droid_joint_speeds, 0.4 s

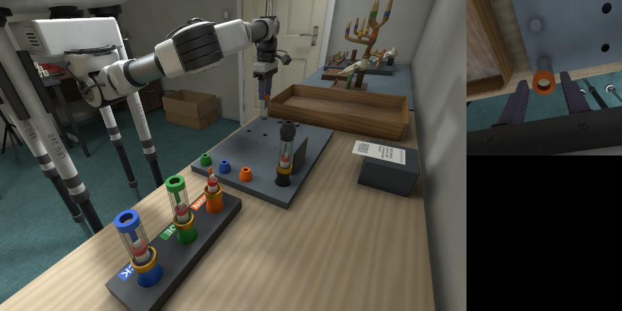R joints -6 107 -88 92 -73 92 -84, 558 432 124, -1 0 -100, 3 -100 0, 44. Torso joints 542. Camera 947 -325 387, -50 68 -54, 82 57 -4

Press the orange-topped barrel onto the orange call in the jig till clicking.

[0.00, -0.08, -0.09, 0.07, -0.10, -0.10, 0.04, 0.60, 0.000]
